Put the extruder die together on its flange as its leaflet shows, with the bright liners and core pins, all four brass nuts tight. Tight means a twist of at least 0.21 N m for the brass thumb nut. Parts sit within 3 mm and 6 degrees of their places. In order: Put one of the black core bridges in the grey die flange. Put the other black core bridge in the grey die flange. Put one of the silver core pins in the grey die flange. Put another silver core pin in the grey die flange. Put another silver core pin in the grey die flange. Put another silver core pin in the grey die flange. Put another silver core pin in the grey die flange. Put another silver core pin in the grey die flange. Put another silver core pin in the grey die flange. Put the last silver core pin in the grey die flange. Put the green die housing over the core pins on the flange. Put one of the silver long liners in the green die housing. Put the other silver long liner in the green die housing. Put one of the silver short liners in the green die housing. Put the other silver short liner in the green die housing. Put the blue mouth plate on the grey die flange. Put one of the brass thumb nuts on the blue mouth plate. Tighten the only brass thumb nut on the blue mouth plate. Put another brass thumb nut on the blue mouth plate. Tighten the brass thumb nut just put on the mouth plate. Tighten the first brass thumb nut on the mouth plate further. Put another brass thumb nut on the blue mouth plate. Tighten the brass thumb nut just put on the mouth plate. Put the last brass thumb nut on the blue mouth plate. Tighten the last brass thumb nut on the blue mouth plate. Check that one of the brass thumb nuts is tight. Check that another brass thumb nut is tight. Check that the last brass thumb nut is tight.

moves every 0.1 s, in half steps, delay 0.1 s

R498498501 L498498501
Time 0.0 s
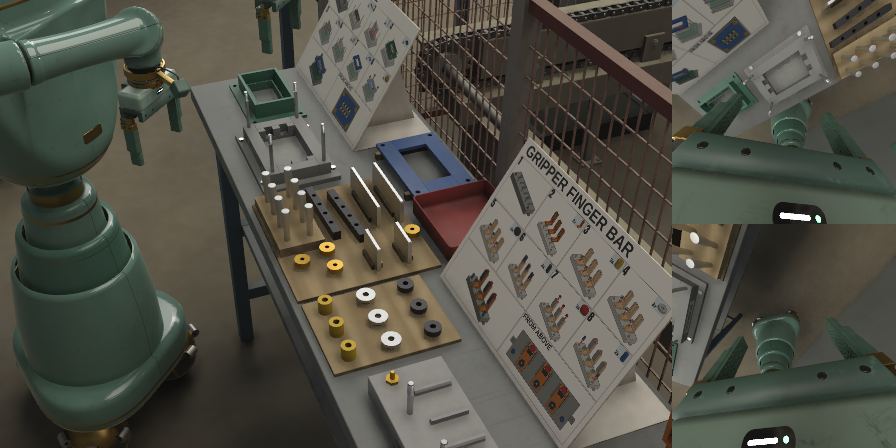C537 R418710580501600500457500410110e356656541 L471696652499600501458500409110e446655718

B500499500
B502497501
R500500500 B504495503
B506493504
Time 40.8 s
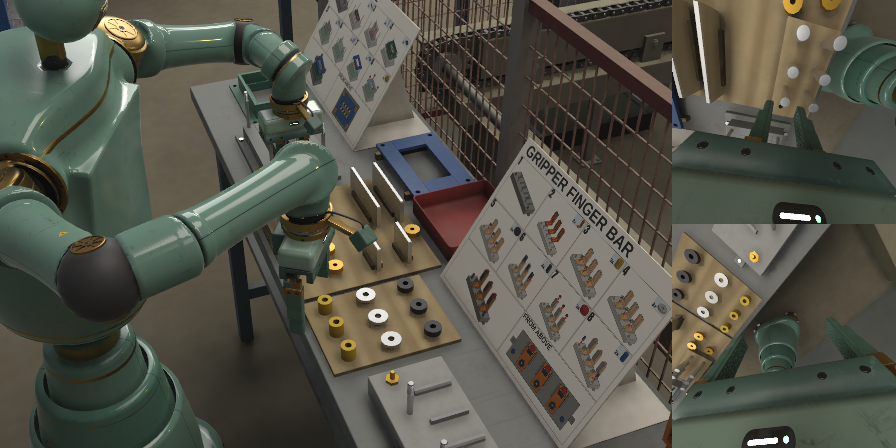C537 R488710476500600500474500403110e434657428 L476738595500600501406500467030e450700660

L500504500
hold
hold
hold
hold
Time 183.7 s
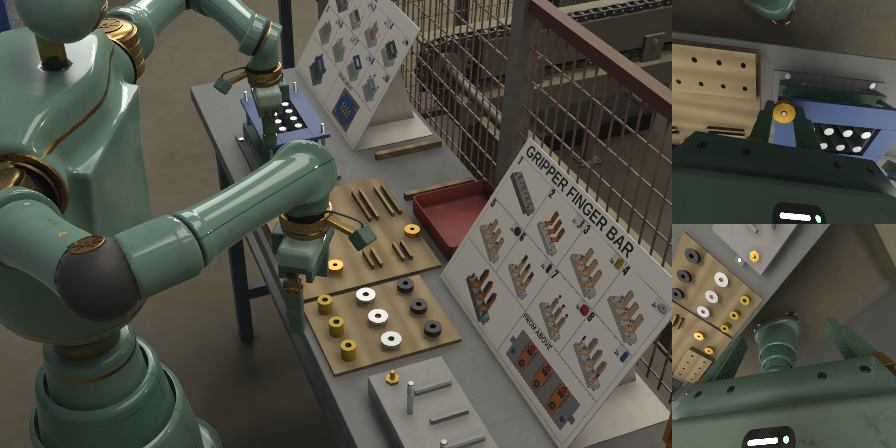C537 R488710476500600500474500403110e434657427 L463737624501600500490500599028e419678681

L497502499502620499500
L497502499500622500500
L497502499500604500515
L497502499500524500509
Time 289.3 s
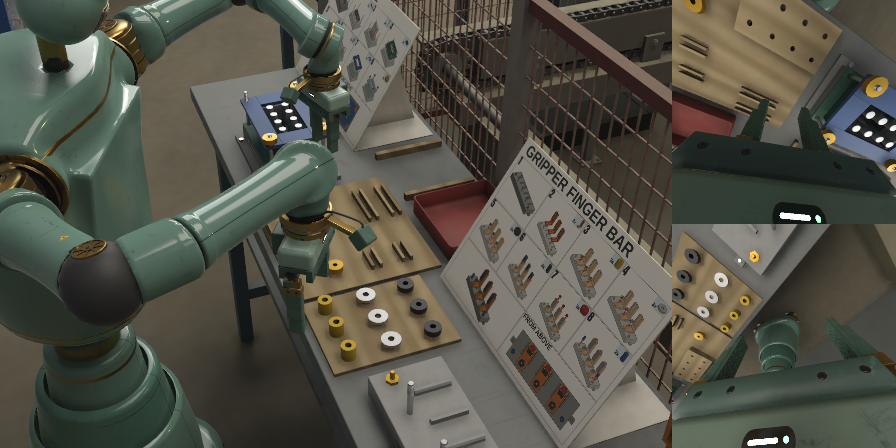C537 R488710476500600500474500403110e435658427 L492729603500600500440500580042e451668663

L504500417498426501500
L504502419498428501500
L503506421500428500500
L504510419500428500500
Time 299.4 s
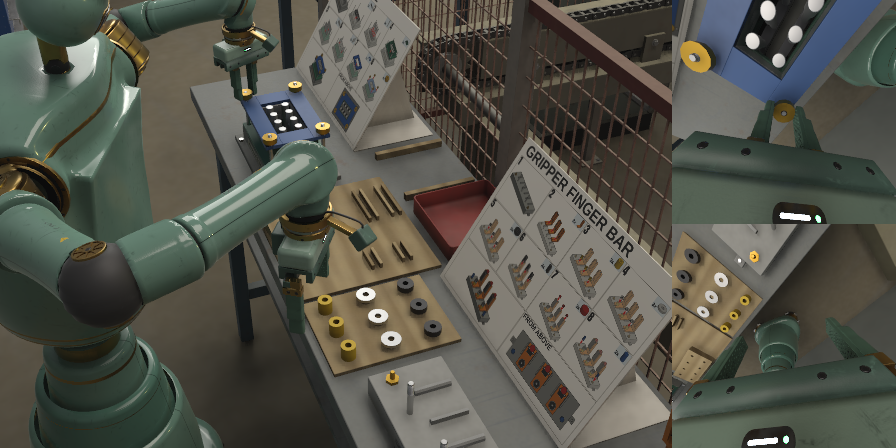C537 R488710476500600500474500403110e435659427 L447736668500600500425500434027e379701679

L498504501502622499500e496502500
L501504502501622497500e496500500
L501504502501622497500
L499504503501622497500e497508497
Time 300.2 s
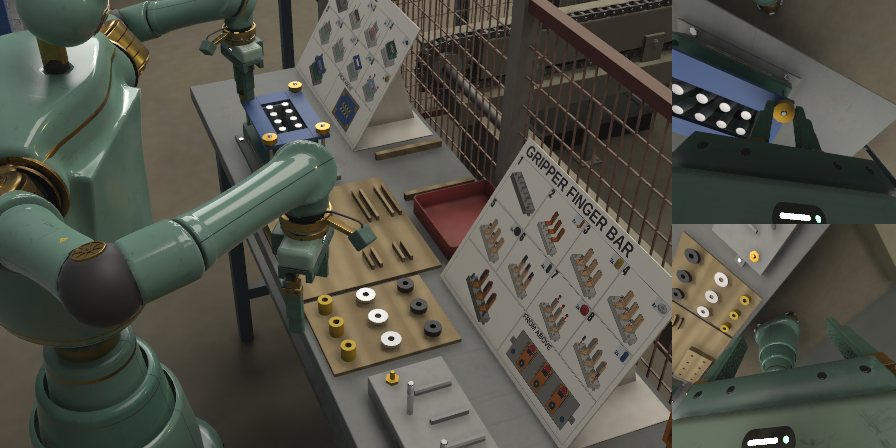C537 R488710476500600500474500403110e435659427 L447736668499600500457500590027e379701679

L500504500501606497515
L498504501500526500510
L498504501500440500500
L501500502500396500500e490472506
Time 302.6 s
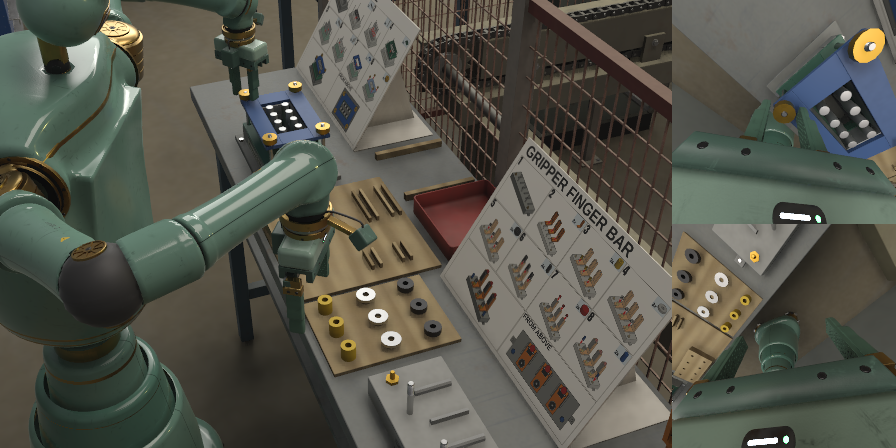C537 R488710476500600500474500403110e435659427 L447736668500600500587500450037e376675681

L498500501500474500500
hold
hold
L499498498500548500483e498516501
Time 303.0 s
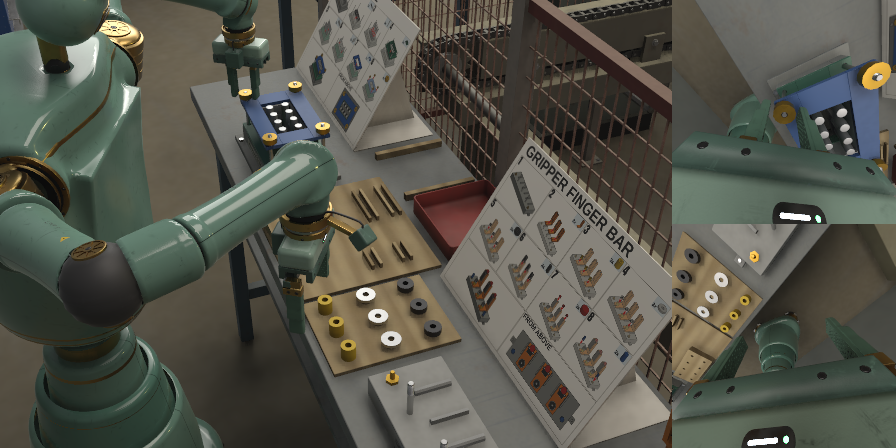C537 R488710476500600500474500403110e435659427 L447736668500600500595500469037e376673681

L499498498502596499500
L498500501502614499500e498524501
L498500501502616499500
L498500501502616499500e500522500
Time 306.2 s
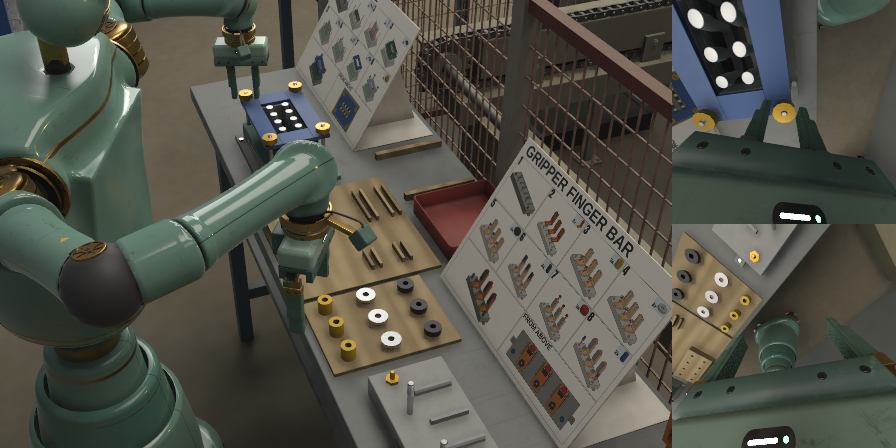C537 R488710476500600500474500403110e435659427 L447736668500600500400500493037e376689681

L500500500500384500500e501476502
L499500498499384503500e499478503
L499498498498386501500
L500498500498386501500e498482501
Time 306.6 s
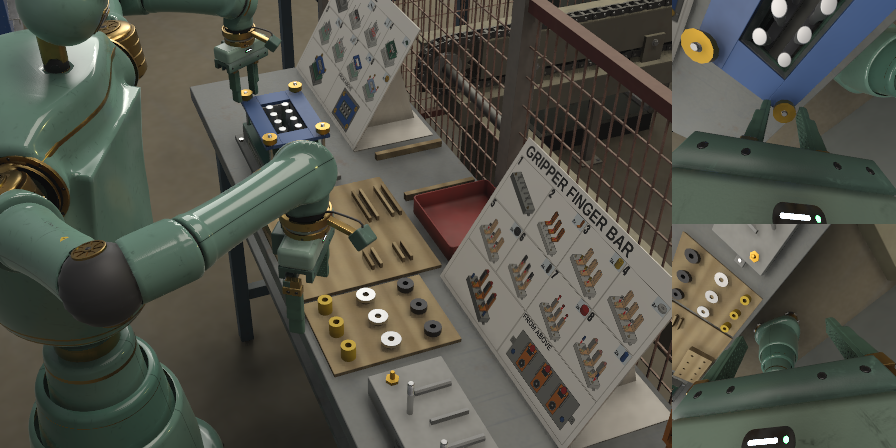C537 R488710476500600500474500403110e435659427 L447737668500600500440500420037e376684681

L498498501500384500500
L498500501498386501500e502482499
L500500500498384501500
L500498500498384501500e500482500
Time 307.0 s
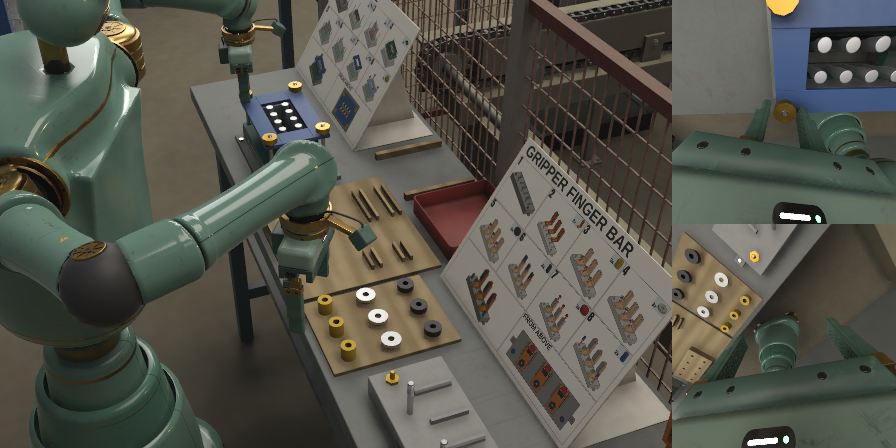C537 R488710476500600500474500403110e435659427 L447737668500600500520500402037e376679681

L500498500498384501500
L498500501498386501500e502482499
L498500501500392500500
L500498500500432500500
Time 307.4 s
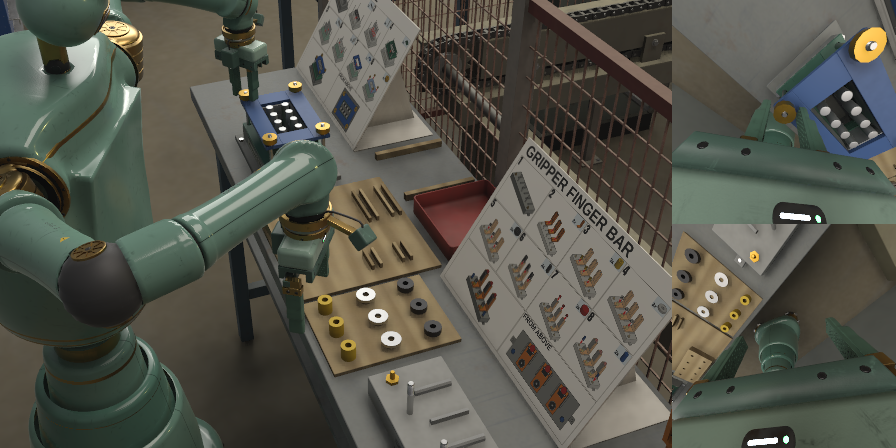C537 R488710476500600500474500403110e435659427 L447737668500600500586500449037e376675681

L499498498500474500500
hold
hold
L500500500500548500483e496516501
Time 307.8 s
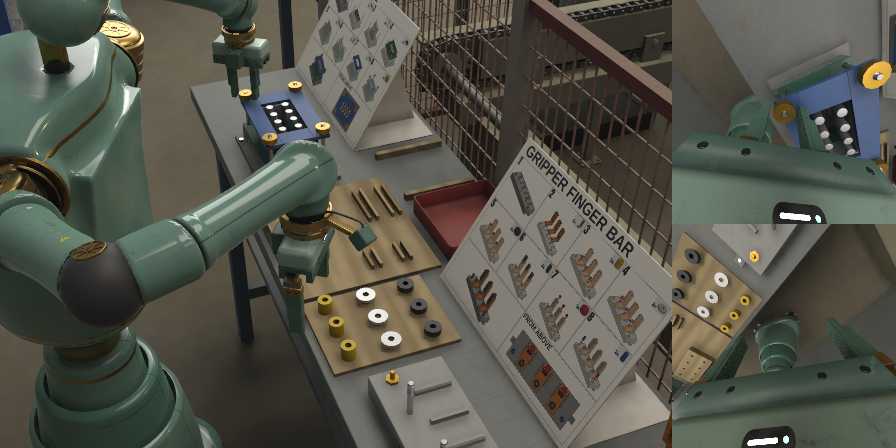C537 R488710476500600500474500403110e435659427 L447736668500600500595500469037e376673681

L500500500500596500500
L498500501502614499500e500522500
L498500501502616499500
L498500501502616499500e500524500
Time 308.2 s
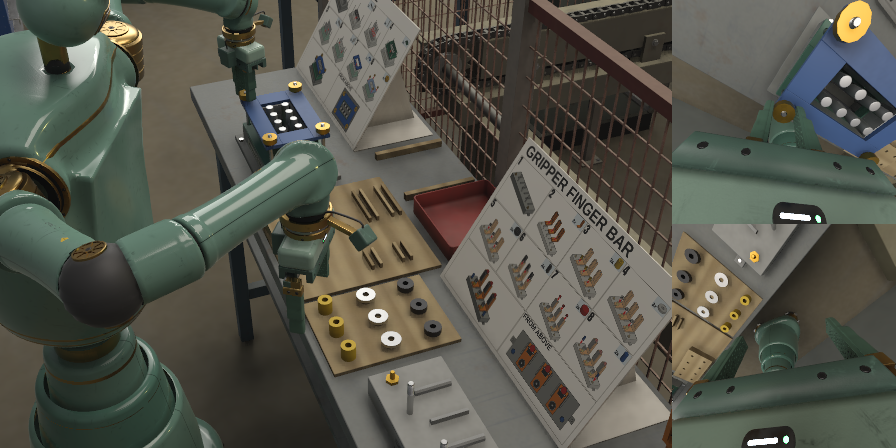C537 R488710476500600500474500403110e435659427 L447736668500600500557500418029e376676681

L498500501500616500500
L498500501502616499500e502526499
L498500501502616499500
L498500501502616499500e502522499
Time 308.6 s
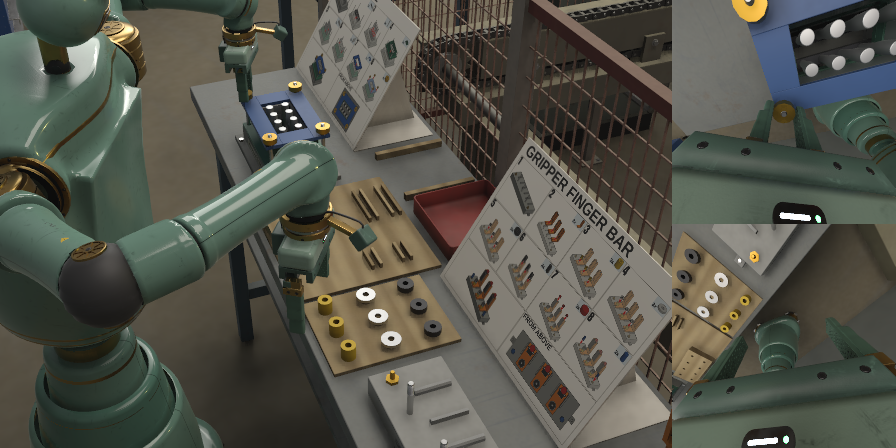C537 R488710476500600500474500403110e435659427 L447737668500600500475500403029e376681682

L498500501502616499500
L499500503501616497500e499524498
L499500503501614497500
Re500500500 L499500503502616499500e501528497
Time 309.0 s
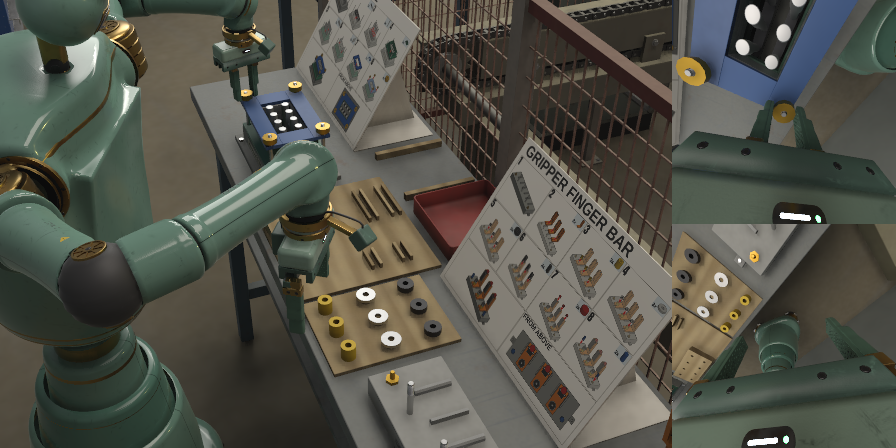C537 R488711476500600500474500403110e435659427 L447737668500600499411499454029e376685681

L499500503504616499500
L499500503503616497500e500528496
L498500501501616497500
L500500500501614497500e502532495
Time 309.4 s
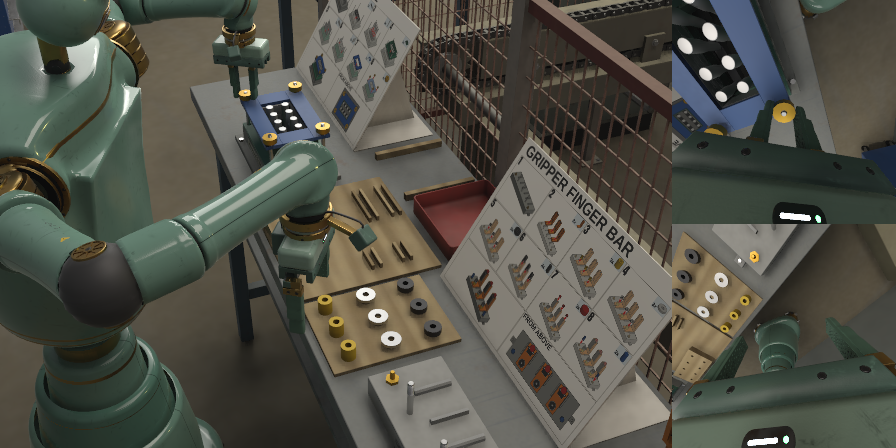C537 R488710476500600500474500403110e435659427 L447737668500600500407500536028e376690681

L497500499501616497500
L498500501502616499504e502534495
L498500501502614499500
L498500501501616497500e503534492
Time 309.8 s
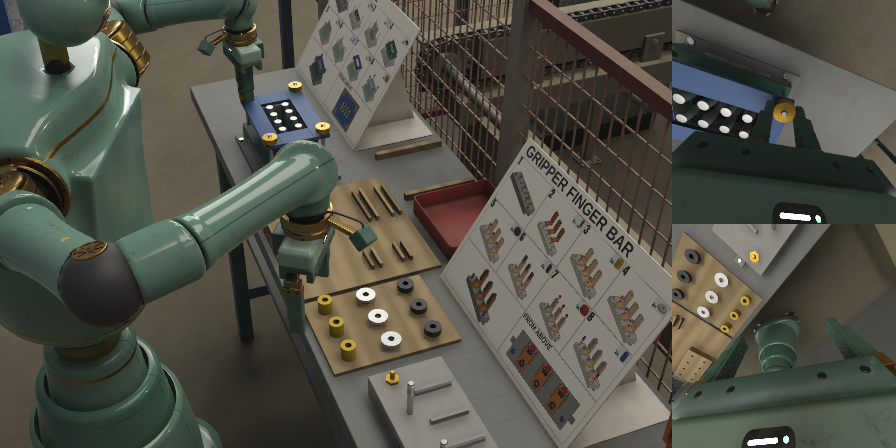C537 R488711476500600500474500403110e435659427 L447737668499600500465500594027e377696680

L498500501501600497514
L498500501500522500510
L497500499500436500500e499482503
L500500500500392500500e495478504
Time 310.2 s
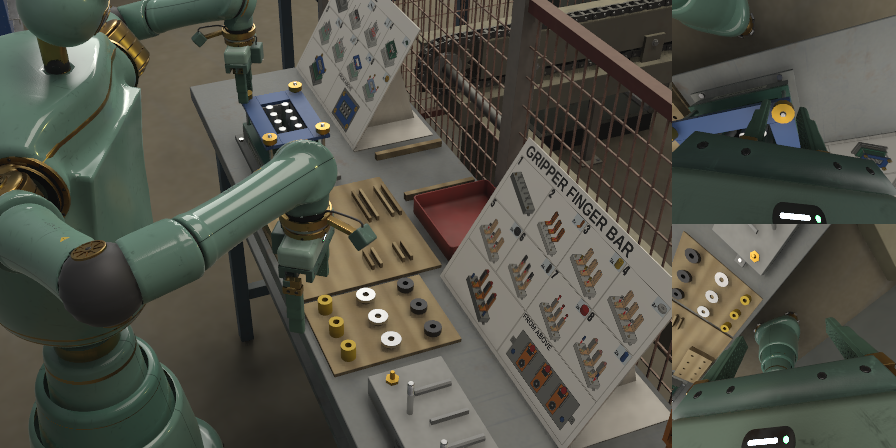C537 R488710476500600500474500403110e435659427 L447737668500600500512500599037e378700679

L500500500498384501500
L500498500498384501500e498472505
L500498500500384500500
L498498501500386500500e497472503
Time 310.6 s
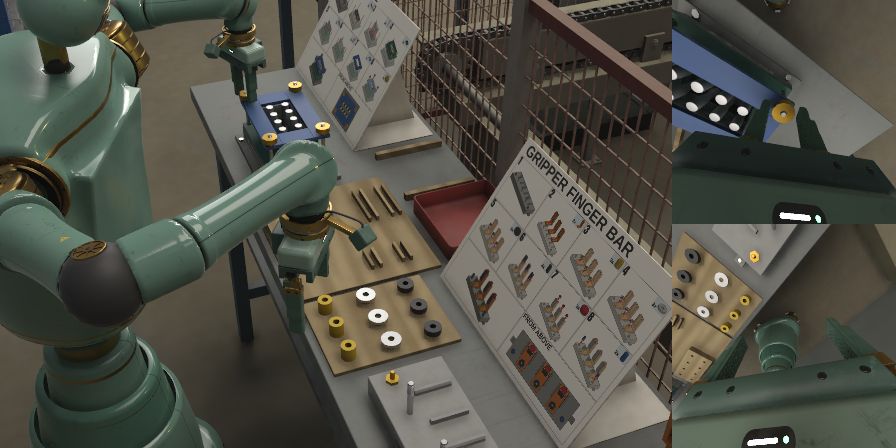C537 R488710476500600500474500403110e435659427 L447737668500600500428500569037e377694680

L498500501498386501500e499476503
L499500498498386501500
L500500500498386501500e499476503
L500498500498384501500
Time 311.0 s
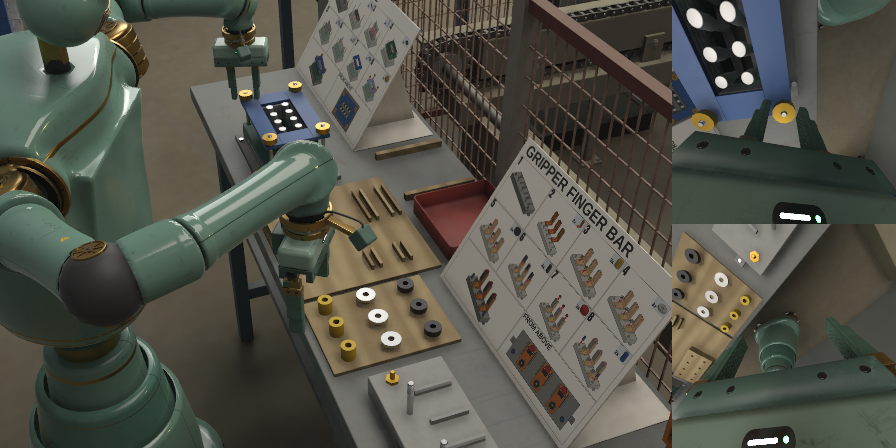C537 R488710476500600500474500403110e435659427 L447737668500600500400500492037e376688681

L498498501498384501500e498482501
L497500499499386503500
L500500500501386502500e499478503
L500498500500384500500
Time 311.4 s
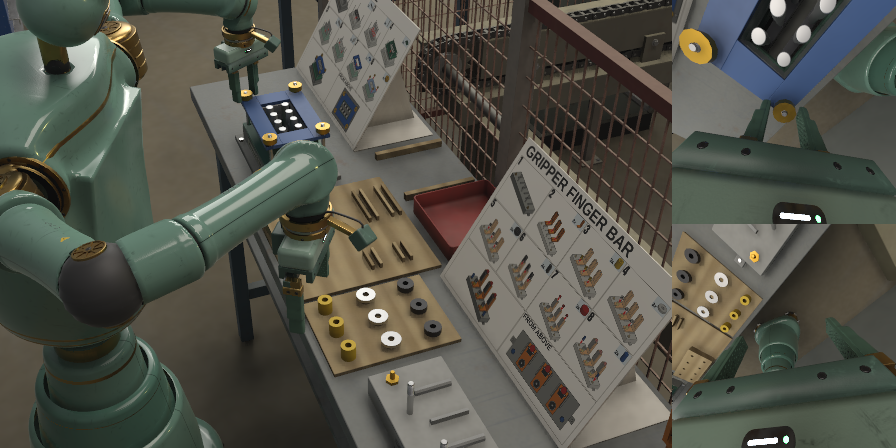C537 R488710476500600500474500403110e435659427 L447737668500600500440500420037e376684681

L500498500498386501500e498482501
L498500501498386501500
L500500500498386501500e500482500
L499498498498384501500
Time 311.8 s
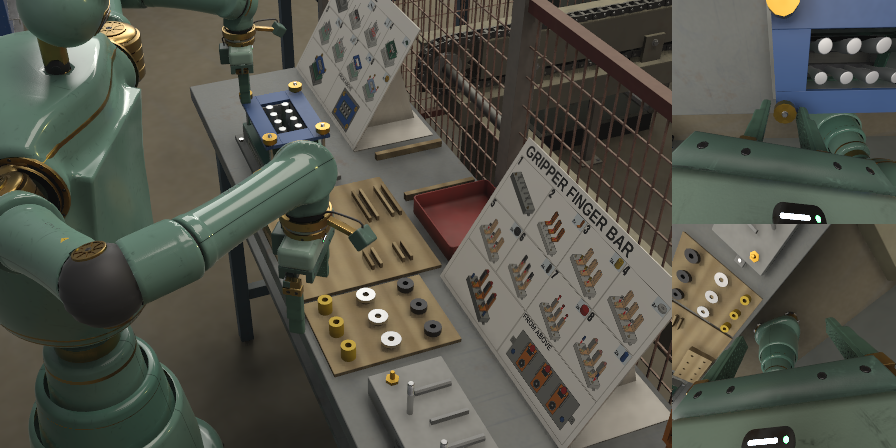C537 R488710476500600500474500403110e435659427 L447737668500600500520500402037e376679682

L497498499498386501500e502482499
L498500501500386500500
L500500500500392500500e502484499
L500498500500432500500
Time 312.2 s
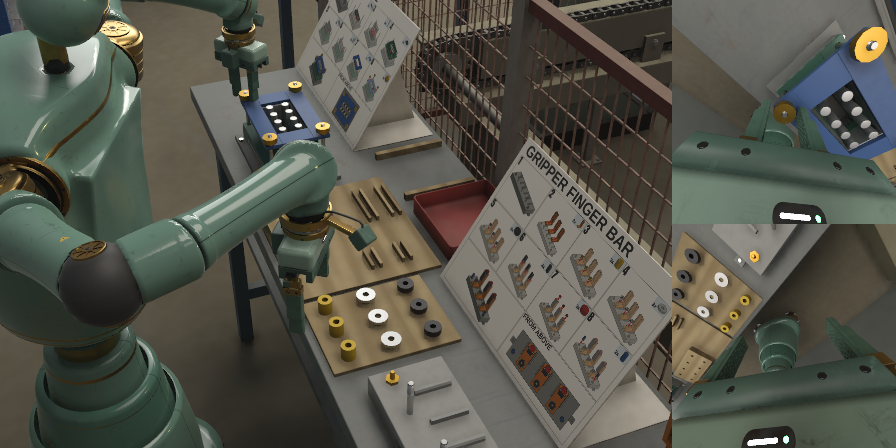C537 R488710476500600500474500403110e435659427 L447737668500600500586500450037e376674681

L500498500
L498500501500496500500
hold
hold
L500498500500548500483
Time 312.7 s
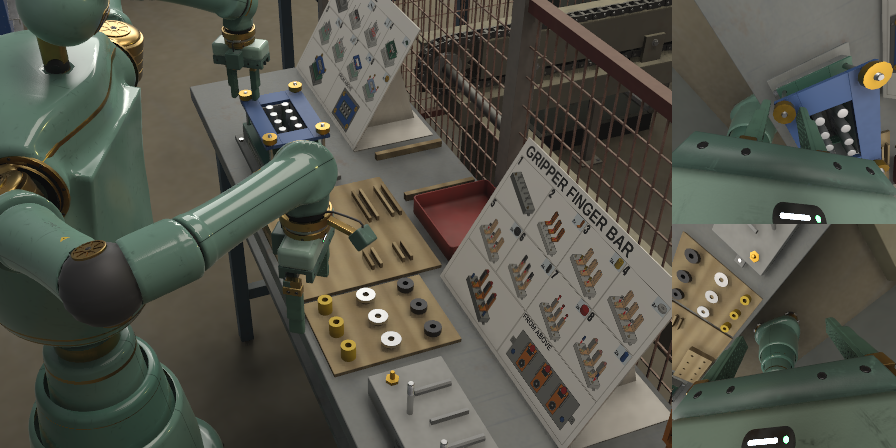C537 R488710476500600500474500403110e435659427 L447737668500600500595500468037e376673681

L500498500500594500500e496520501
L500500500500614500500
L498500501502616499500e500522500
L498500501501616497500
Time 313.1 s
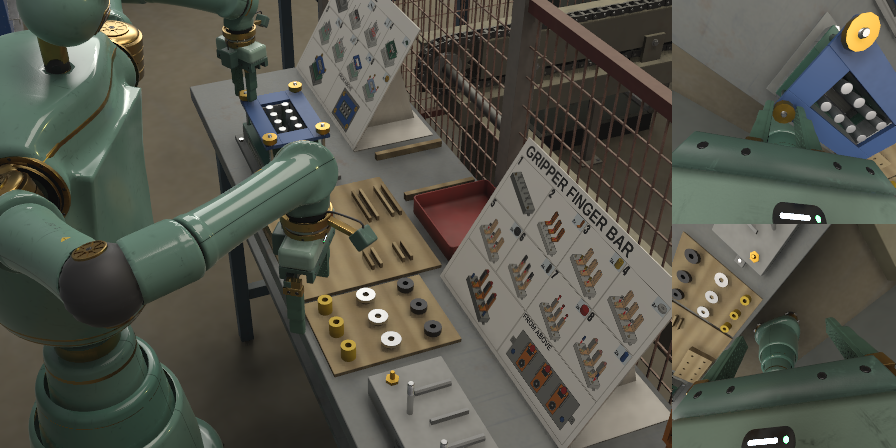C537 R488710476500600500474500403110e435659427 L447737668499600500565500424029e376676682

L498500501502616499500e496524500
L498500501502616499500
L498500501502614499500e500522500
L498500501502614499500
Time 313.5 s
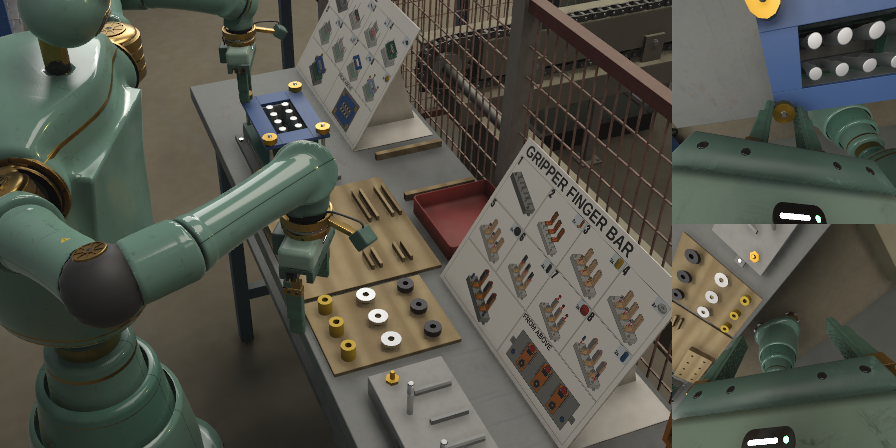C537 R488710476500600500474500403110e435659427 L447737668500600500485500401029e376680681

L498500501502614499500e502524499
L499500503502614499500
L499500503501614497500e499526498
L499500503501616497500
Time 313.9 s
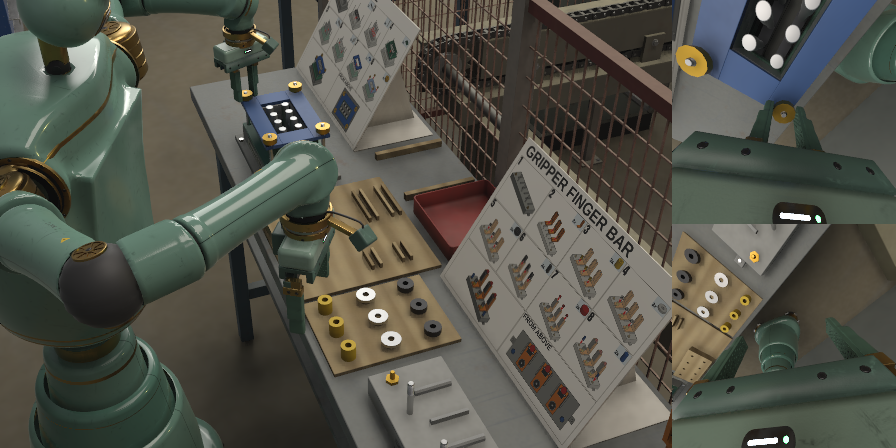C537 R488711476500600500474500403110e435659427 L447737668499600499417499445029e376685681

Re500498500 L499500503503616497500e499528496
L499500503503616497500
L499500503501616497500e499526496
L499500503501616497500e502530495
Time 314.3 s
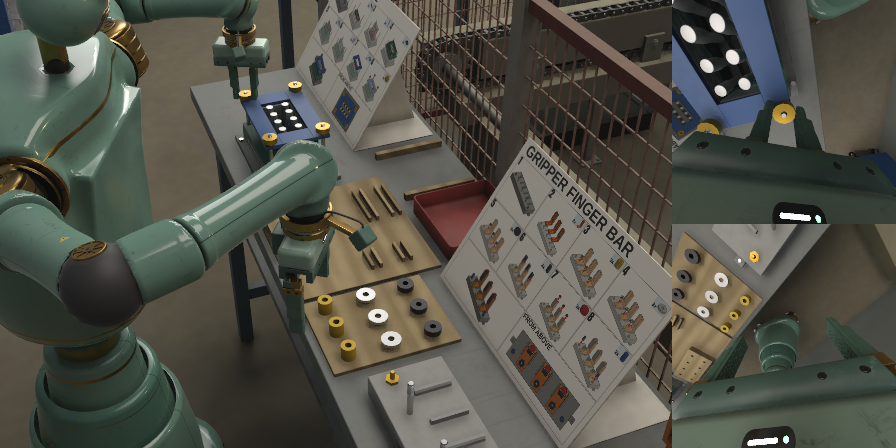C537 R488710476500600500474500403110e435659427 L447737668499600500403499526029e376690681

L501500502501616497500
L501500502501616497500e502532495
L501500502501614497500
L501500502501616497500e503536492
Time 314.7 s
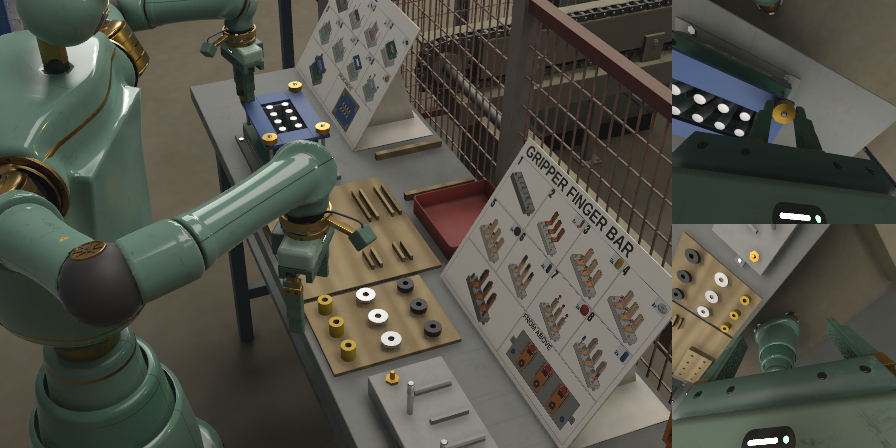C537 R488710476500600500474500403110e435659427 L447737668499600500447499585029e377695680

L501500502501600497515
L501500502499522498508e497512497
L500500500499436498500
L499500498500392500500e493476505
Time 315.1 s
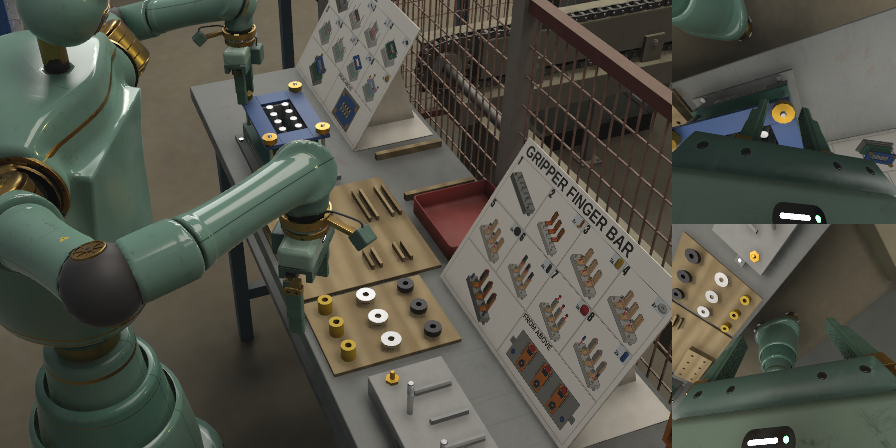C537 R488710476500600500474500403110e435659427 L447737668499600500512500599036e378700679

L499500498498384501500
L500498500498386501500e493476505
L498498501498384501500
L498498501500384500500e497472503
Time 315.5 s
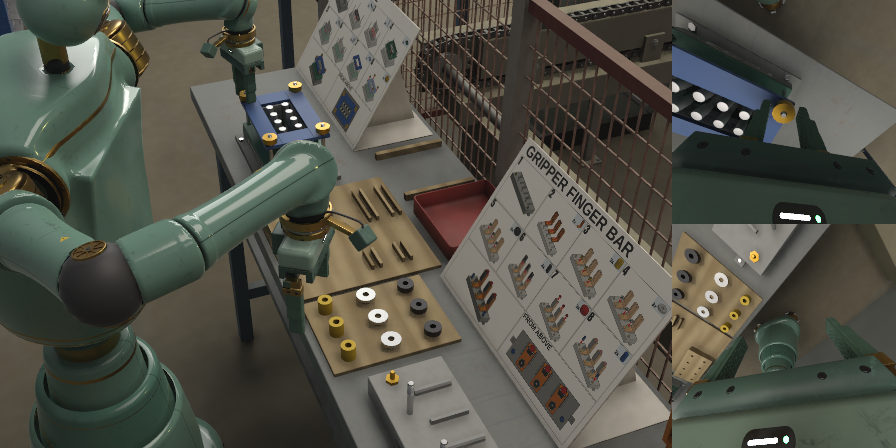C537 R488710476500600500474500403110e435659427 L447737668500600500436500577037e377694680

L500500500500384500500
L500500500498386501500e499478503
L500500500498384501500
L500498500498386501500e501478502
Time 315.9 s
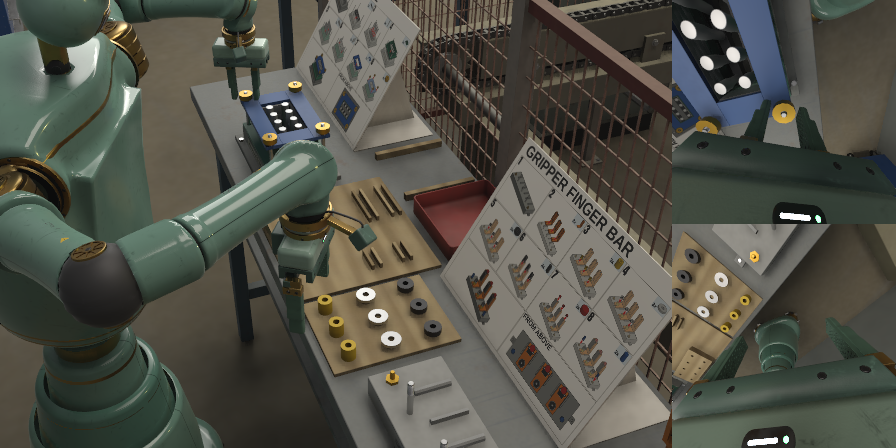C537 R488710476500600500474500403110e435659427 L447737668500600500400500503037e376688681

L497498499499384503500
L497500499498386501500e498480501
L500500500498386501500
L500498500498386501500e498482501
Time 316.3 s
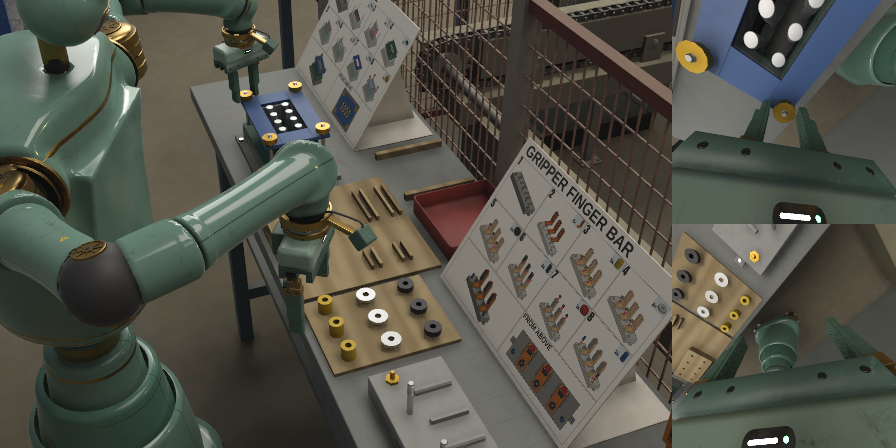C537 R488710476500600500474500403110e435659427 L447737668500600500432500427037e376683681

L498500501499384503500
L500500500498384501500e500482500
L500498500500386500500
L498498501500384500500e502484499
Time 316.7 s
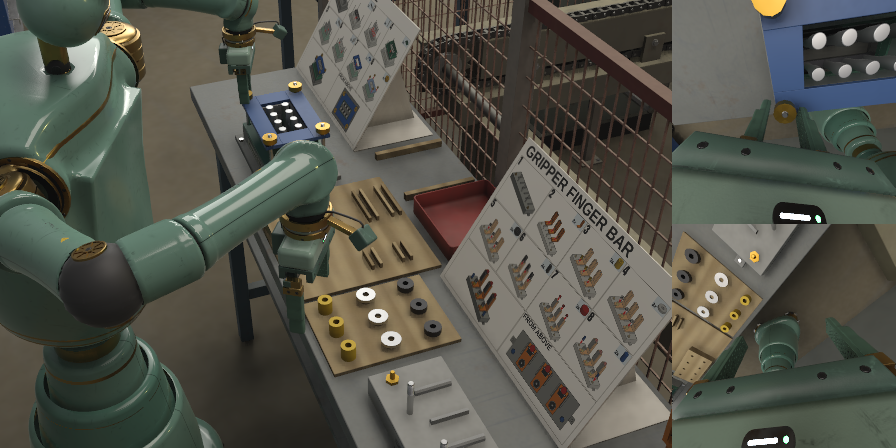C537 R488710476500600500474500403110e435659427 L447737668500600500509500400037e376679682

L497500499498384501500
L500500500498386501500e500482500
L500498500498392501500
L500498500500432500500
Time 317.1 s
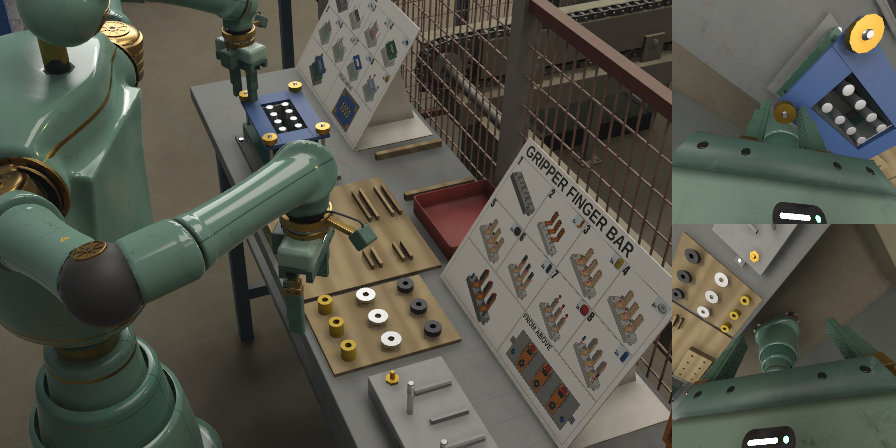C537 R488710476500600500474500403110e435659427 L447737668500600500581500441037e376675681

L498500501500476500500
hold
hold
L500498500500548500483e496516501
